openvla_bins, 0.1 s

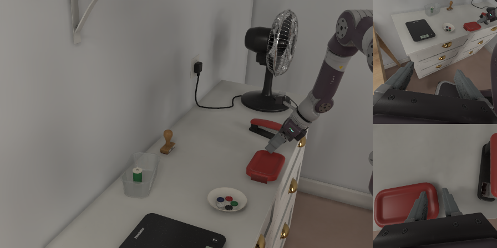R 282 71 1421, -56 65 52, 39 -35 85, 36. L 309 231 693, -46 26 85, 84 -18 51, 94. Camera 733, 4 -89 -45

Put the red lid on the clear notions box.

128 129 128 128 128 128 97 128 128 128 128 128 128 255
